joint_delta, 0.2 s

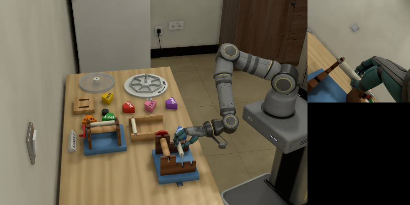R joints 49 70 65 122 12 -80 -61, 582 11 894, 63 -22 -74, 71 -22 67, 14, tips 12 25 104, 20 52 105, 6 52 105. Torso joints 524. Base. Camera 1210 994 1887, -38 -73 -56, -89 46 0

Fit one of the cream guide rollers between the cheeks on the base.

R481524467490471487519486t500504499i500499500m500498499 B500500500
